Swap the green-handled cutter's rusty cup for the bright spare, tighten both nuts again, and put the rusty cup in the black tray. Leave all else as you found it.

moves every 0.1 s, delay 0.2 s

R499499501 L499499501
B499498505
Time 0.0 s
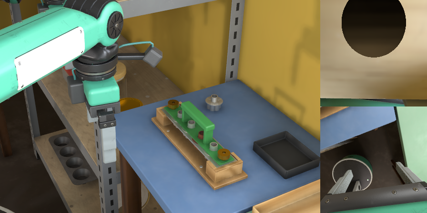C533 R475629421500600500532500405110e426566341 L447631500499600500532500405110e401611572

B497492518
B494483535
B492476550
B491471562
R499499499 B490468567
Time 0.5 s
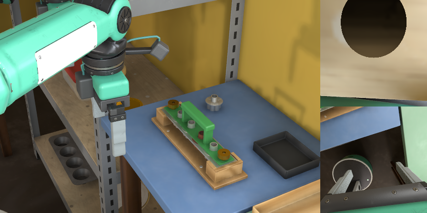C533 R480629427500600500540500409110e439566343 L444631503499600500540500408110e392611570

L499500501 B490468568
B491471561
B492476551
B494484535
B497492518
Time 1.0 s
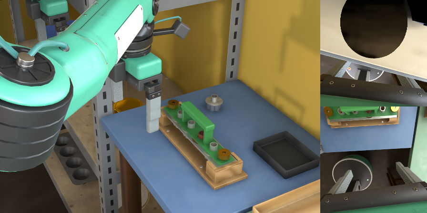C533 R489629442500600500560500420110e468566352 L438631508499600500560501420110e371611563

hold
hold
hold
hold
R502499499500521500491
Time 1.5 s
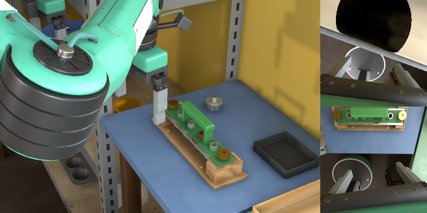C533 R490629445500600500562500422110e472566353 L436631510499600500562500422110e368611561

R504499499500543500482
R507500499500554500500
R509500499500555499491
R511501499500555499500
R513501498500557500491
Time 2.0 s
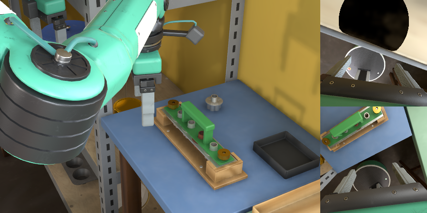C533 R493629444500600500497500400083e471567354 L437631509499600500562500422110e368611561

R515501498500558500500e498512504
R517502498500558500491e497515505
R517503498500558499500
R518502497500559499491
R518503497500561500500
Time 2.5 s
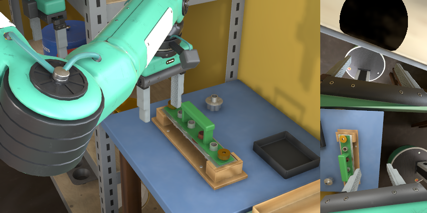C533 R502631443500600500412500453065e470573355 L437631509499600500562500422110e368611561

R519503497500561500491
R519504498500561499500e497519510
R519503497500561499491e496521511
R517504498500560499500
R518504497500561499491
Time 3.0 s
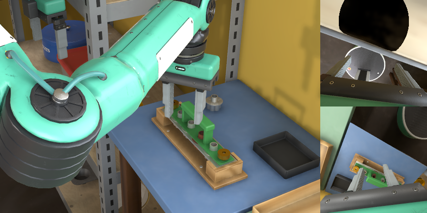C533 R512634441500600500419499559038e468581359 L437631509499600500562500422110e368611561

R518504498500560499500
R518504497500560500500e496522516
R517505498500559500500e496523518
R516505498500559500500e495523519
R515504498500558499500e495521519
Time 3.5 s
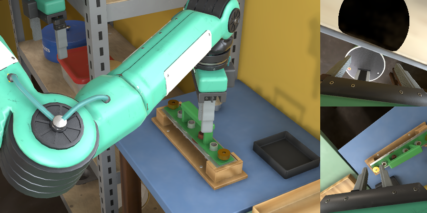C533 R522637440499600500516500599029e466591366 L437631509499600500562500422110e368611561

R512504498500558499500e498513515
R510503498500556500500e501507511
R509502499500555500500e503503508
R507502499500555500500e502504508
R505501499500549499500
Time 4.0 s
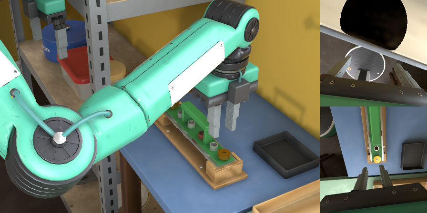C533 R529639439499600500594500535029e465598372 L436631509499600500562500422110e368611561

R502500500500532499500
R499499500
hold
hold
hold
